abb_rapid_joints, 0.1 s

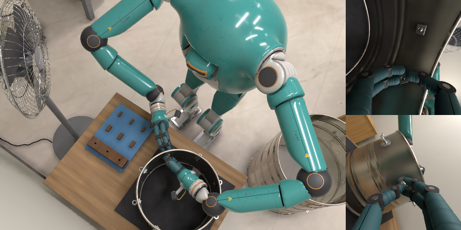R joints 91 33 -110 112 118 63 -30, 425 140 133, 51 85 13, 24 -28 93, 0, tips 0 -4 145, 12 7 148, -12 2 144. L joints 63 82 -62 102 -20 50 -88, 446 167 132, -2 -93 -38, 20 -37 90, 6, tips 0 13 130, 12 -5 130, -12 -13 131. Torso joints 421. Base. Camera 644 344 1253, -27 -24 -93, -74 68 4
T_ROB_R: MoveAbsJ [90.7,33.2,-110.3,111.5,118.0,62.9,-30.0], vmax, fine, tool0;
T_ROB_R: g_MoveTo 0.0;
T_ROB_R: Set_thumb [0.0,-4.2,144.8];
T_ROB_R: Set_index [11.5,7.1,147.6];
T_ROB_R: Set_middle [-11.5,1.7,144.5];
T_ROB_L: MoveAbsJ [62.9,82.2,-61.9,102.2,-20.0,50.2,-88.2], vmax, fine, tool0;
T_ROB_L: g_MoveTo 5.6;
T_ROB_L: Set_thumb [0.0,13.4,130.2];
T_ROB_L: Set_index [11.5,-5.3,129.6];
T_ROB_L: Set_middle [-11.5,-13.4,131.0];
Set_torso [421.0];
Set_base [0.0,0.0,0.0];

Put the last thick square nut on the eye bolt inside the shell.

T_ROB_R: MoveAbsJ [96.4,32.8,-115.5,111.0,116.8,64.1,-50.0], vmax, fine, tool0;
T_ROB_R: Set_thumb [0.0,7.4,139.4];
T_ROB_R: Set_index [11.5,-7.0,140.8];
T_ROB_R: Set_middle [-11.5,-3.0,141.9];
T_ROB_L: MoveAbsJ [62.9,82.2,-61.9,102.4,-20.0,50.1,-88.2], vmax, fine, tool0;
T_ROB_L: g_MoveTo 0.0;
T_ROB_L: Set_thumb [0.0,11.2,128.3];
T_ROB_L: Set_index [11.5,-5.6,129.6];
T_ROB_L: Set_middle [-11.5,-9.1,129.2];
Set_base [-0.1,0.0,0.0];
